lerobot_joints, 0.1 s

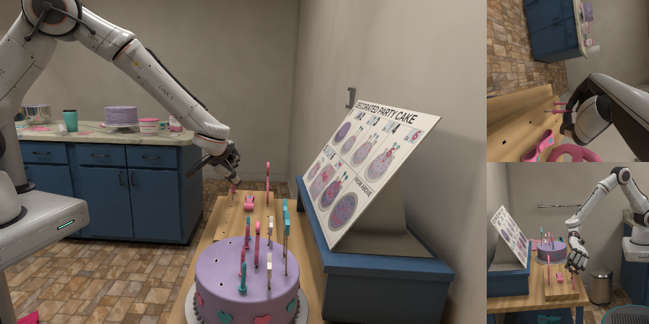R joints -34 33 103 -87 -57 23, 497 511 963, 38 49 -78, -72 69 8, 0, tips 24 53 155, 26 79 157, 9 62 100, -14 57 89, -30 56 80. Torso joints 571. Camera 827 -350 1306, -32 91 -28, 94 33 2
{"j1.pos": -34.1, "j2.pos": 32.8, "j3.pos": 102.8, "j4.pos": -86.8, "j5.pos": -57.5, "j6.pos": 23.4, "grip.pos": 0, "thumb_x.pos": 24.2, "thumb_y.pos": 53.0, "thumb_z.pos": 154.5, "index_x.pos": 25.9, "index_y.pos": 78.8, "index_z.pos": 156.9, "middle_x.pos": 9.1, "middle_y.pos": 61.6, "middle_z.pos": 100.2, "ring_x.pos": -14.4, "ring_y.pos": 57.3, "ring_z.pos": 89.1, "little_x.pos": -30.2, "little_y.pos": 55.9, "little_z.pos": 80.4, "t1.pos": 571.2}

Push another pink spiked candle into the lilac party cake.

{"j1.pos": -33.7, "j2.pos": 30.8, "j3.pos": 102.9, "j4.pos": -88.2, "j5.pos": -57.9, "j6.pos": 26.1, "grip.pos": 0, "thumb_x.pos": 24.3, "thumb_y.pos": 54.9, "thumb_z.pos": 153.9, "index_x.pos": 26.1, "index_y.pos": 77.7, "index_z.pos": 156.3, "middle_x.pos": 9.0, "middle_y.pos": 61.5, "middle_z.pos": 100.4, "ring_x.pos": -14.6, "ring_y.pos": 57.5, "ring_z.pos": 88.9, "little_x.pos": -30.0, "little_y.pos": 55.9, "little_z.pos": 80.6, "t1.pos": 571.2}
